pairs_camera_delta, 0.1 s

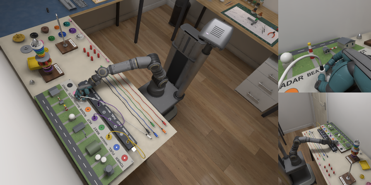R -349 48 1043, -16 98 9, -99 -15 -8, 2, tips 16 29 90, 15 49 92, 5 38 53. Base. Camera 987, 13 -53 -84

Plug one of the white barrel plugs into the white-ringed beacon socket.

position x=+2 y=+3 z=+4 rotation rx=+0.0 ry=+0.1 rz=-0.1 grip=-2 thumb thumb_x=+1 thumb_y=+20 thumb_z=-13 index index_x=+4 index_y=-19 index_z=-14 middle middle_x=+0 middle_y=+0 middle_z=+0
